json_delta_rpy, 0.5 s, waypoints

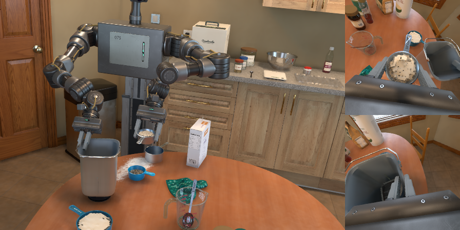R 738 31 205, 78 10 -62, 13 -99 0, 12. L 669 267 262, 70 0 -71, 0 -100 0, 73. Camera 1870 606 868, -91 -18 -38, -23 97 8

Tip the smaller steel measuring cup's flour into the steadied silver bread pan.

{"right": {"position": {"x": -0.6, "y": -0.1, "z": -0.1}, "rotation": {"roll": -0.4, "pitch": 0.0, "yaw": 0.3}, "grip": 0.00}, "left": {"position": {"x": 71.9, "y": -88.2, "z": 17.7}, "rotation": {"roll": -2.2, "pitch": 0.8, "yaw": -21.3}, "grip": 0.57}}
